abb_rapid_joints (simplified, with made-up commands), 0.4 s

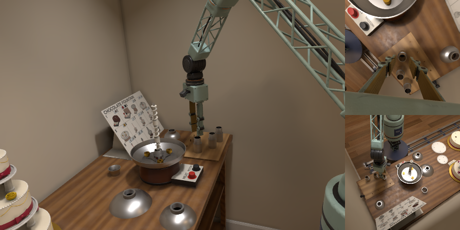R joints 38 42 100 0 37 97, 659 -487 139, 1 0 -100, 71 -71 1, 50. Torso joints 103. Camera 286 708 665, 37 -87 -33, -93 -36 -7
MoveAbsJ [37.8,42.2,100.1,0.1,37.4,97.2], v10, fine, tool0;
g_MoveTo 50.4;
Set_torso [102.6];

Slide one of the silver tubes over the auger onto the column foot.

MoveAbsJ [37.6,44.5,100.4,-0.5,35.2,97.8], v100, fine, tool0;
